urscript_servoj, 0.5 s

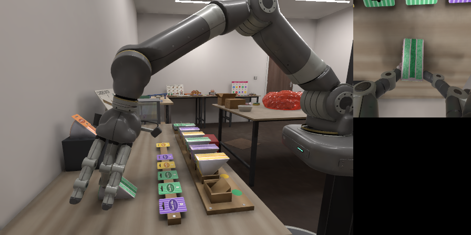R joints -15 41 17 81 -35 54 -78, 703 297 841, 25 6 -97, -23 97 0, 43, tips 0 -34 176, 30 121 159, 0 32 178, -30 121 160. Torso joints 619. Base. Camera 453 682 1071, 18 -96 -19, -98 -18 -1
servoj([-0.2632, 0.7195, 0.2946, 1.4055, -0.6025, 0.9430, -1.3700])
rq_move(184)
set_thumb([0.000, -0.034, 0.176])
set_index([0.030, 0.121, 0.159])
set_middle([0.000, 0.032, 0.178])
set_ring([-0.030, 0.121, 0.160])
set_torso([0.619])
set_base([0.000, 0.000, 0.0000])

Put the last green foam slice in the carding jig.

servoj([-0.2589, 0.6740, 0.3271, 1.3891, -0.6016, 1.2337, -1.5268])
rq_move(211)
set_thumb([0.000, -0.030, 0.175])
set_index([0.030, 0.108, 0.169])
set_middle([0.000, 0.026, 0.176])
set_ring([-0.030, 0.107, 0.170])
